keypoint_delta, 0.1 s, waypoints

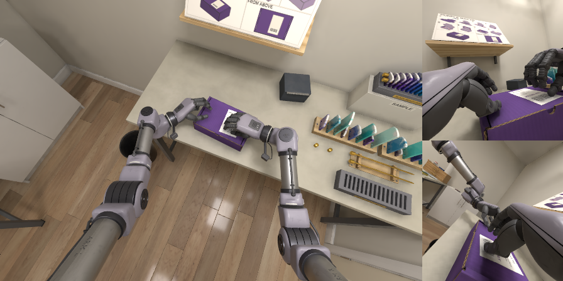R 77 716 326, -55 79 29, -69 -62 37, 24, tips 15 27 125, 22 66 125, 5 66 125, -13 67 122, -32 67 109. L -18 721 410, 81 56 15, -35 68 -65, 22, tips 17 -30 124, 22 -67 125, 5 -67 125, -11 -40 66, -27 -38 59. Base. Head 0 69. Camera 1661, 0 93 36, 100 0 0

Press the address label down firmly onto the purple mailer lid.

R497503501504503500497498503t500500500i500500500m500499500r501499500l500500500 L500504498494512491505491511t488517501i500500500r500500500l500500500 B500500500 E502500
